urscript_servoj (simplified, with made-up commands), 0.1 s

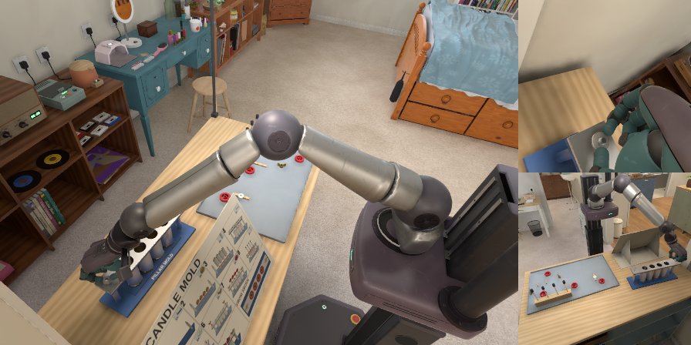R joints -12 70 24 58 -36 20 12, 712 312 132, 0 0 -100, 85 52 0, 7, tips 18 31 107, 18 61 109, 6 45 67, -10 41 59, -22 40 54. Torso joints 859. Base. Camera 279 539 891, 20 -69 -70, -93 -35 8
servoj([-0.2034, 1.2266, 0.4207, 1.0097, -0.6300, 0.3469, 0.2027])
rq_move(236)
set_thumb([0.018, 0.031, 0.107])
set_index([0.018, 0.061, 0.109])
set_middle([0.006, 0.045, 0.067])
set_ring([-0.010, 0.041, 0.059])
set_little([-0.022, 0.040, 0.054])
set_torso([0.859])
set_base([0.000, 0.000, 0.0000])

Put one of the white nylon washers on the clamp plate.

servoj([-0.2066, 1.2426, 0.4148, 1.0023, -0.6313, 0.3358, 0.2037])
rq_move(255)
set_thumb([0.018, 0.035, 0.105])
set_index([0.019, 0.055, 0.106])
set_little([-0.021, 0.040, 0.054])
set_base([0.000, 0.000, 0.0001])
